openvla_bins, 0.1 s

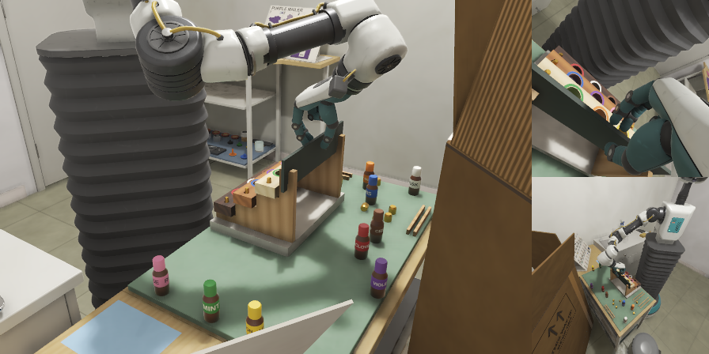R 95 -71 866, 8 79 61, -83 -28 48, 21, tips 15 29 124, 24 64 125, 6 64 125, -10 40 62, -22 39 57. Base. Camera 513, 0 -90 -43

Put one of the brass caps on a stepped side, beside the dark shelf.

128 122 125 128 128 128 55 128 128 128 128 128 128 128 128 128 128 128 128 128 128 128 128 128 128
